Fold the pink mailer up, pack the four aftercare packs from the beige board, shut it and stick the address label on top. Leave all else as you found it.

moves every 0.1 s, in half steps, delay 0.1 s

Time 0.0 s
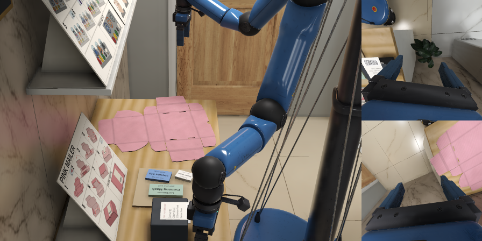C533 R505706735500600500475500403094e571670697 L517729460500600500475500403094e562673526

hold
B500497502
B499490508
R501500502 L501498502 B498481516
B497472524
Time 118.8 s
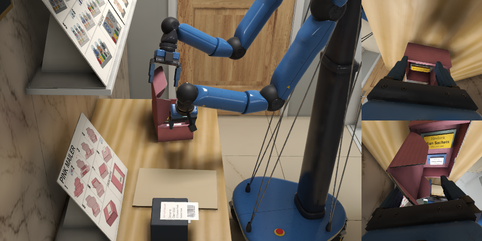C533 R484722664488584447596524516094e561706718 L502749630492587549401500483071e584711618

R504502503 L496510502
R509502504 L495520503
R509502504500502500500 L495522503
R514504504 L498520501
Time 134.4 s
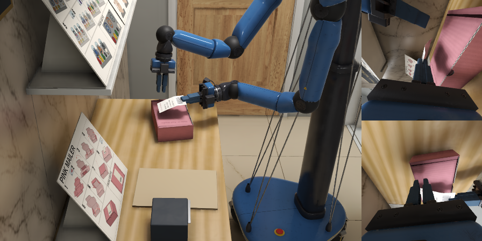C533 R481737673493598479598511517012e557703713 L503738658406504466505600500000e619719629

R501508440515502494500 L497530499502500492500
R504514445517502493500 L499530498501500490500
R505518451516500491500 L500524500501500490500
R506524458514500492500 L503520501502500492500
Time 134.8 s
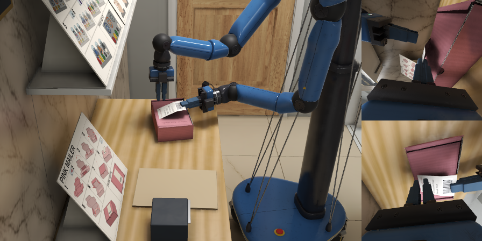C533 R482740661499600491598503517012e552696703 L502744658407511466512599502000e618719629

R509536466515500494500 L504516503502500495500
R510546472513500495500 L504512503
R507538483507500496500
R502528495
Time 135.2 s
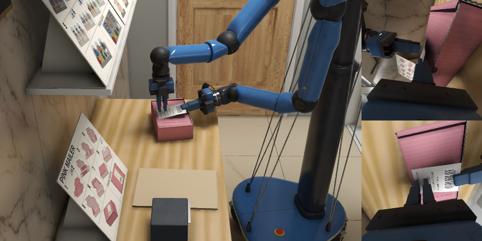C533 R484748655503600500598497517012e550691698 L503747658407514466514599502000e618719629

R499522498
R500518500
hold
R501512502
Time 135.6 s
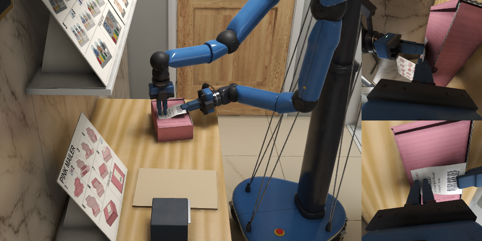C533 R483751655503600500598497517011e549690697 L503747658407514466514599502000e618719630

hold
hold
L503498501500500500512
hold
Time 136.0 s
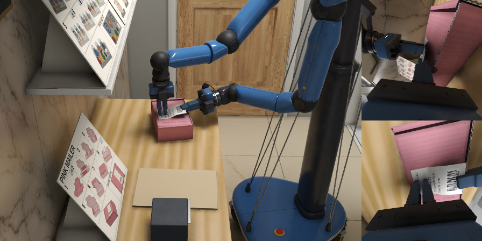C533 R483751655502600500598498517011e550690697 L503747658407514466514599502000e618719630

L503494501
L505492502
L506494503
L511496503
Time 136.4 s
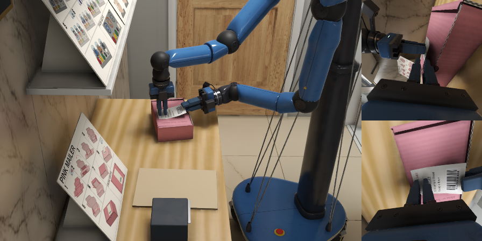C533 R483751655502600500598498517012e550690697 L504746658407514466514599502013e618719629

L522496506
L533494510
R503502501 L538488502
R505490502 L538482491
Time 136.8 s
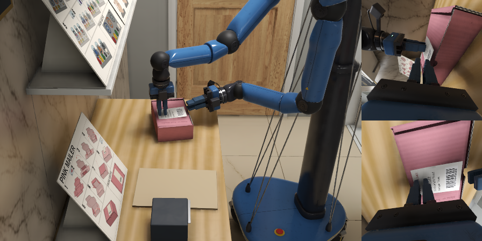C533 R484751655502600500598498517012e550691697 L511744660407514466514599503013e622719626

R523478504 L535480476
R540474506 L531478465
R543494508 L525476454
R536516508 L518478449
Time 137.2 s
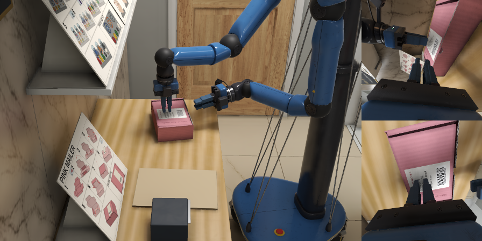C533 R489747656503600500598497518012e554695699 L517740654407514466514599503013e628719620

R518528504 L508488464
R503528501
R498518501 L497500499
R501510502
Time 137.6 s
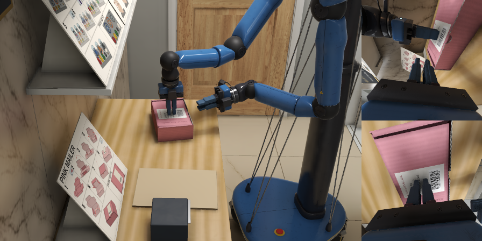C533 R493751656502600500598498517011e557698700 L519737648407514466514599503013e633718616

R501500502
R505490502502500499500
R523484504
R541484507
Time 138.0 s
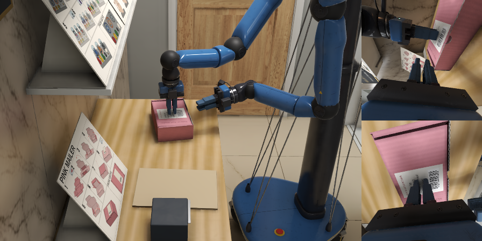C533 R493750656503600501598497517012e558699700 L518738648407514466514599503013e633718617

R543496508
R533512507
R517522502
R504524500
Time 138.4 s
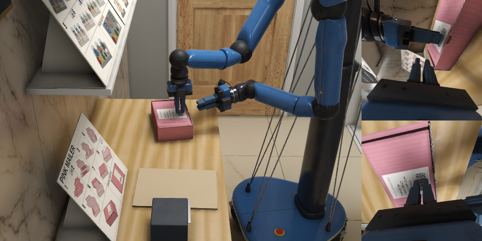C533 R502751658502600501598498517012e565704703 L519737648407514466514599502013e633718617

R500514500
R500510500
R497500499
R494486501500500500500
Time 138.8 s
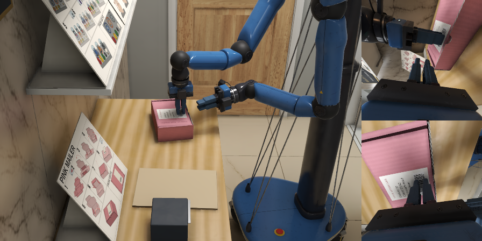C533 R502752658502600501598498517012e565704703 L519737648407514466514599502013e633718617

R484466516493500508500
R478456530486500517500
R488472527491500512500
R497490511
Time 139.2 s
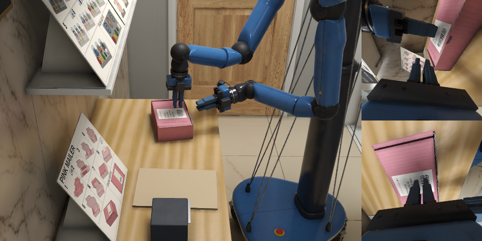C533 R498745662495600494598506517012e566706706 L518738648407514466514599503013e633718617

R498498501500500500500
hold
hold
hold
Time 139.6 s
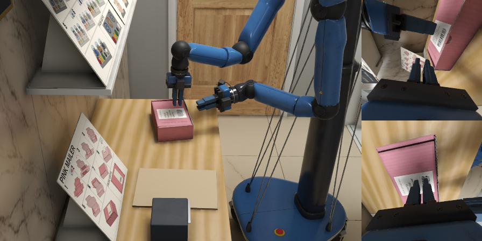C533 R498745662494600494598507517012e567707707 L518738648407514466514599503013e633718617

R498482517489498506540 L511488487498500501540
R493464533479496512540 L520480471500500500540
R493456541476496511540 L525476463500500500540
R493456541476496511540 L525476463500500500540
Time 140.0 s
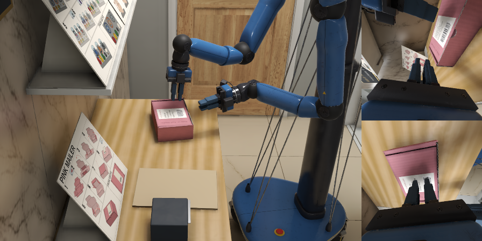C533 R497740667489598484597514518024e569709711 L521735644407514466514599502013e636718614

R490458540476496511540 L524478464500500500540
R489458538477496512540 L522478465501500502540
R490456540477496512534 L524478464498500501540
R492458539478496510500 L523478467498500501540
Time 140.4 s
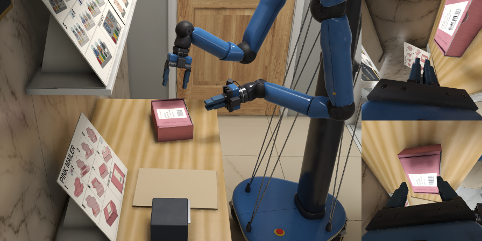C533 R495729677481591464595527517089e573712721 L527729635407514466514599502020e647714609

R496474523485498506500 L514486481500500500540
R499492507 L503496494500500500540
L499500498500500500540
L499500498500500500538
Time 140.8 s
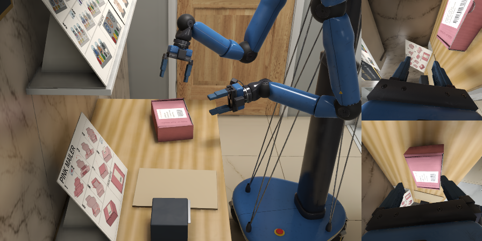C533 R494725680478588458594531516094e574713723 L529727632407514466514599502064e650713607

hold
hold
hold
hold
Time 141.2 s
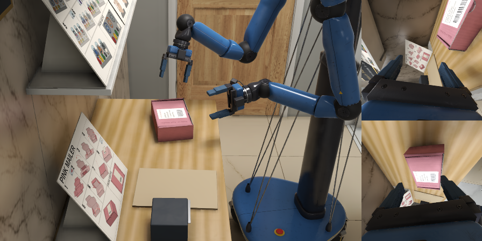C533 R494725680479588458594531516094e573713723 L529727632407514466514599502094e650713607

hold
hold
hold
hold
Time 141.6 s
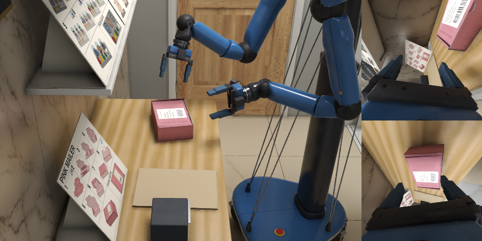C533 R494725680479588458594530516094e573713723 L529728632407514466514599502094e650713607

hold
hold
hold
hold
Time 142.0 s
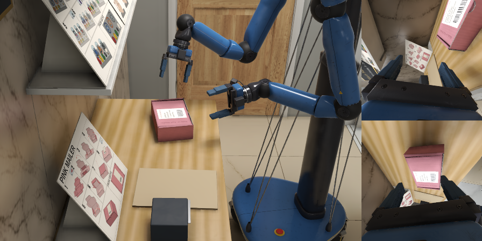C533 R494725680479588458594531516094e573713723 L529727632407514466514599502094e650713607

done
